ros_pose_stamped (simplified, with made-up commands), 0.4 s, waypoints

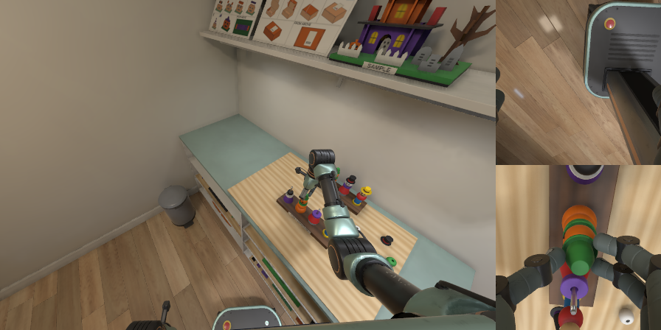R 557 -296 966, 0 0 -100, 68 -73 0, 22, tips 0 -20 145, 12 21 147, -12 18 145. L 125 250 806, 0 0 -100, -1 -100 0, 126, tips 0 75 145, 12 -74 147, -12 -74 147. Base. Camera 133 -4 1614, 70 -4 -71, -5 -100 0
right_pose: {position: {x: 0.5572, y: -0.2959, z: 0.9664}, orientation: {x: -0.930, y: -0.368, z: 0.002, w: 0.001}}
right_gripper: {position: 0.0220}
right_thumb: {thumb_x: 0.0000, thumb_y: -0.0196, thumb_z: 0.1447}
right_index: {index_x: 0.0115, index_y: 0.0207, index_z: 0.1466}
right_middle: {middle_x: -0.0115, middle_y: 0.0183, middle_z: 0.1448}
left_pose: {position: {x: 0.1247, y: 0.2498, z: 0.8058}, orientation: {x: -1.000, y: 0.004, z: 0.000, w: 0.001}}
left_gripper: {position: 0.1261}
left_thumb: {thumb_x: 0.0000, thumb_y: 0.0751, thumb_z: 0.1454}
left_index: {index_x: 0.0115, index_y: -0.0741, index_z: 0.1465}
left_middle: {middle_x: -0.0115, middle_y: -0.0741, middle_z: 0.1465}
base: {forward: 0.0000, left: 0.0000, turn_left: 0.000}

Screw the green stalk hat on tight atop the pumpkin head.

right_pose: {position: {x: 0.5567, y: -0.2975, z: 0.9663}, orientation: {x: -0.673, y: -0.739, z: 0.002, w: 0.001}}
right_gripper: {position: 0.0218}
right_index: {index_x: 0.0115, index_y: 0.0209, index_z: 0.1466}
right_middle: {middle_x: -0.0115, middle_y: 0.0178, middle_z: 0.1455}
left_pose: {position: {x: 0.1244, y: 0.2495, z: 0.8059}, orientation: {x: -1.000, y: 0.000, z: 0.001, w: 0.001}}
base: {forward: 0.0000, left: 0.0002, turn_left: 0.000}
